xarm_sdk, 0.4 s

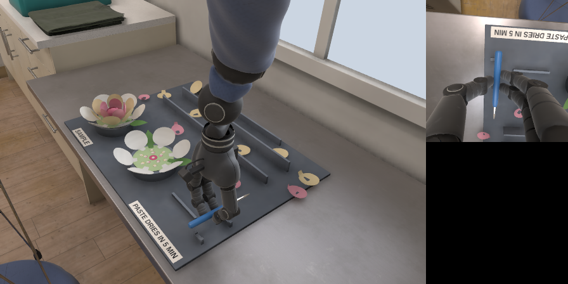R 311 -642 72, -2 1 -100, 35 94 0, 9, tips 0 -17 176, 15 15 179, -15 14 179. Base. Camera -132 -900 634, 69 41 -60, 53 -85 3
arm.set_servo_cartesian([310.5, -642.4, 71.7, 179.8, -1.2, 159.6])
arm.set_gripper_position(50)
arm.move_thumb(0.0, -17.0, 176.1)
arm.move_index(15.2, 14.5, 178.5)
arm.move_middle(-15.2, 14.4, 178.5)
base.move(0.0, 0.0, 0.0)

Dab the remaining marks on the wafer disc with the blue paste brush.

arm.set_servo_cartesian([310.2, -647.0, 63.1, 180.0, -0.3, 160.0])
arm.set_gripper_position(0)
arm.move_thumb(0.0, -7.6, 172.5)
arm.move_index(15.2, 7.2, 176.1)
arm.move_middle(-15.2, 6.5, 175.6)
